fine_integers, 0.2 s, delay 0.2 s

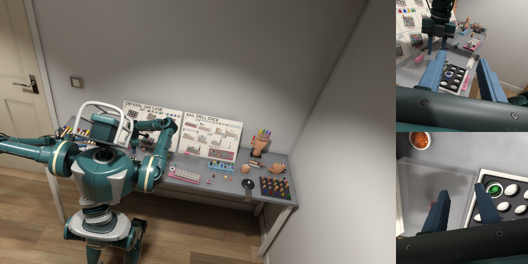R 473 -14 55, 0 0 -100, -91 -42 0, 35. L 329 242 187, 26 -97 0, -97 -26 1, 44. Base. Camera -843 -384 1369, 78 -2 -63, 10 -98 16
47320,-1397,5547,-26456,16939,66,3541,32860,24230,18692,13975,-10622,13912,4357,0,0,0

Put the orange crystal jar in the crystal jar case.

53011,-5935,4970,-28607,13062,-8,3541,32871,24214,18718,13973,-10623,13910,4357,0,-9,0
